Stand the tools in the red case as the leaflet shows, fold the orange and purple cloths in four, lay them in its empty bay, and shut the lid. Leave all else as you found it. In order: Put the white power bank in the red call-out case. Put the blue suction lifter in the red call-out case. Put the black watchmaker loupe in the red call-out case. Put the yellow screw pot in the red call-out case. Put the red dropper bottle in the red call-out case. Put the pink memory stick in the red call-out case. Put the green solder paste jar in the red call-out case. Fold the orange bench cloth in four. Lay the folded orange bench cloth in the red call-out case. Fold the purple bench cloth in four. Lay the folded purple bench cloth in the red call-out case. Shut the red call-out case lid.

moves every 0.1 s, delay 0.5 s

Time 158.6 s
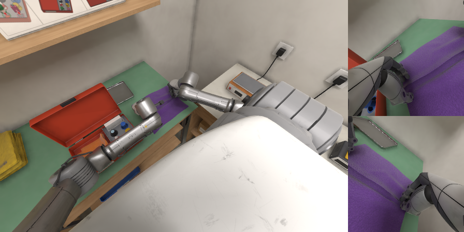C560 R497671390501600500435501576000t517540634i525553635m507553635r489547561e585618320 L453672352502600497566497425040t514478634i526422635m507422635r489457571e419615260 E460560

Rt502517494
Rt502517494 Lm501499501
Rt502517494
Rt502517494 Lt500497500i500501500m500501501
Rt502517494 L500503499t501494500i500504501m500504501
Rt502517494 L500504498i500505500
Rt502517494 Lt501495500i500505500m500505500
Rt502517494 Lt501495500i500507500m500505500
Rt502517494 L500503498m500505500
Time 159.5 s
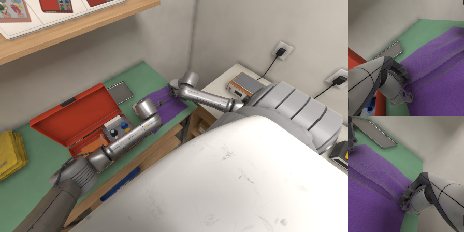C560 R497671390501600500435501576000t517540634i525553635m507553635r489547561e585618320 L453672353502600498566497425040t514477634i526422635m507422635r489457571e419615260 E460560

Rt502517494 L500504498t501496500i500506500m500504500
Rt502517494 Lt501496500i500506500m500505500
Rt502517494 Lt501496500i500506500m500504500
Rt502517494 Lt501496500i500506500m500504501
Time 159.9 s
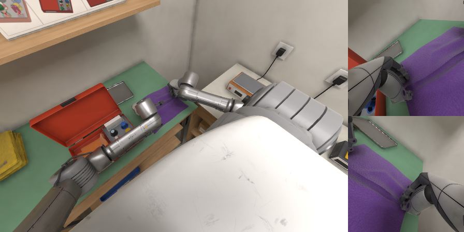C560 R497671390501600500435501576000t517540634i525553635m507552635r489547561e585618320 L453672353502600498566498425028t515471634i526426635m507427635r489457571e419615260 E460560

Rt502517494 Lt501496500i500506500m500504500
Rt502517494 Lt501496500i500506500m500505500
Rt502517494 Lt501496500i499506500m500505500
Rt502517494 Lt501496500i499507499m500505500
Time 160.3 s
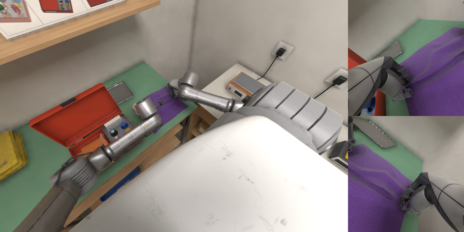C560 R497671390501600500435501576000t517540634i525553635m507552635r489547561e585618320 L453672353502600498566498425017t516466634i526433636m507433635r489457571e419615260 E460560

Rt502517494 Lt501495500i500507499m500505500
Rt502517494 Lt501495500i500506499m500505500
Rt502517494 Lt501496500i500501500m500505500
Rt502517494 Lt500498499m500505500
